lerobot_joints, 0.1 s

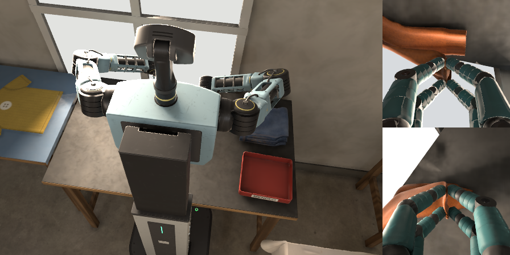R joints 76 34 -112 106 -141 68 51, 479 -124 842, 44 -9 -89, -70 -66 -28, 0, tips 19 -7 132, 19 8 133, -19 9 132, -19 -7 132. L joints 72 34 -103 88 -127 47 166, 558 105 842, 41 -18 -89, -4 98 -22, 0, tips 19 6 132, 19 -9 132, -19 -8 132, -19 8 132. Torso joints 760. Base. Camera -549 -138 2048, 57 6 -82, 13 -99 2
{"right_j1.pos": 75.7, "right_j2.pos": 33.6, "right_j3.pos": -112.4, "right_j4.pos": 105.8, "right_j5.pos": -140.6, "right_j6.pos": 68.3, "right_j7.pos": 51.1, "right_grip.pos": 0, "right_thumb_x.pos": 18.6, "right_thumb_y.pos": -7.4, "right_thumb_z.pos": 131.8, "right_index_x.pos": 18.6, "right_index_y.pos": 8.4, "right_index_z.pos": 132.7, "right_middle_x.pos": -18.6, "right_middle_y.pos": 9.3, "right_middle_z.pos": 132.4, "right_ring_x.pos": -18.6, "right_ring_y.pos": -7.2, "right_ring_z.pos": 132.3, "left_j1.pos": 71.8, "left_j2.pos": 34.3, "left_j3.pos": -103.0, "left_j4.pos": 88.4, "left_j5.pos": -127.0, "left_j6.pos": 46.6, "left_j7.pos": 166.3, "left_grip.pos": 0, "left_thumb_x.pos": 18.6, "left_thumb_y.pos": 6.3, "left_thumb_z.pos": 131.5, "left_index_x.pos": 18.6, "left_index_y.pos": -9.3, "left_index_z.pos": 132.5, "left_middle_x.pos": -18.6, "left_middle_y.pos": -7.5, "left_middle_z.pos": 131.9, "left_ring_x.pos": -18.6, "left_ring_y.pos": 7.6, "left_ring_z.pos": 132.0, "t1.pos": 759.8, "forward.pos": 0.0, "left.pos": 0.0, "turn_left.pos": 0.0}

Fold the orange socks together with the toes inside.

{"right_j1.pos": 74.6, "right_j2.pos": 32.8, "right_j3.pos": -113.1, "right_j4.pos": 104.2, "right_j5.pos": -143.3, "right_j6.pos": 67.9, "right_j7.pos": 52.6, "right_grip.pos": 0, "right_thumb_x.pos": 18.7, "right_thumb_y.pos": 8.6, "right_thumb_z.pos": 124.0, "right_index_x.pos": 18.6, "right_index_y.pos": -16.0, "right_index_z.pos": 119.7, "right_middle_x.pos": -18.6, "right_middle_y.pos": -13.9, "right_middle_z.pos": 120.2, "right_ring_x.pos": -18.6, "right_ring_y.pos": 15.2, "right_ring_z.pos": 119.2, "left_j1.pos": 68.7, "left_j2.pos": 34.0, "left_j3.pos": -101.0, "left_j4.pos": 87.1, "left_j5.pos": -131.1, "left_j6.pos": 45.1, "left_j7.pos": 166.5, "left_grip.pos": 0, "left_thumb_x.pos": 18.8, "left_thumb_y.pos": -8.8, "left_thumb_z.pos": 124.0, "left_index_x.pos": 18.6, "left_index_y.pos": 14.7, "left_index_z.pos": 120.1, "left_middle_x.pos": -18.6, "left_middle_y.pos": 14.8, "left_middle_z.pos": 120.1, "left_ring_x.pos": -18.6, "left_ring_y.pos": -14.0, "left_ring_z.pos": 120.2, "t1.pos": 759.5, "forward.pos": 0.0, "left.pos": 0.1, "turn_left.pos": 0.0}
